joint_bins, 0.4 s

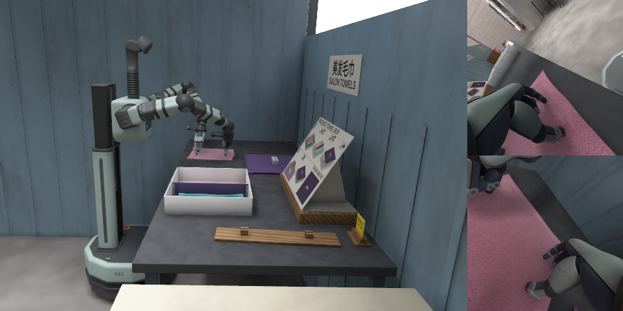R joints 110 6 43 68 8 -39 -83, 563 29 814, 0 0 -100, 7 100 0, 33, tips 12 9 104, 12 72 105, 5 37 62, -9 34 55. L joints 119 33 50 117 21 -18 -96, 398 42 814, 1 0 -100, 8 100 0, 34, tips 12 -8 104, 12 -74 105, 5 -37 62, -9 -34 55. Torso joints 611. Base. Camera 542 -1964 1329, 3 97 -26, 100 -3 3

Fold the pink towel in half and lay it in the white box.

128 128 128 128 128 128 128 0 129 140 125 129 117 126 128 128 125 128 128 127 128 128 128 128 128 128 128 0 129 114 125 130 141 126 128 128 125 128 128 125 128 128 128 128
